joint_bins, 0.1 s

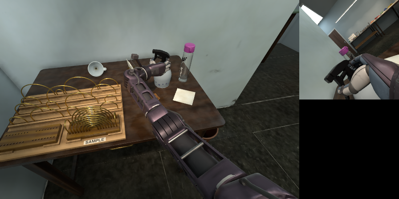R joints 56 -6 -23 45 -69 -80 167, 716 -190 896, 93 -37 -8, -37 -93 0, 55, tips 13 3 105, 18 71 105, 4 71 105, -11 76 102, -23 68 92. Torso joints 522. Base. Head -12 46. Camera 131 -17 1245, 68 -14 -72, -20 -98 0

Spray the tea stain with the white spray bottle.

128 128 129 133 129 127 123 127 128 128 128 128 128 128 128 128 128 128 128 128 128 128 128 128 128 128 128 128 128
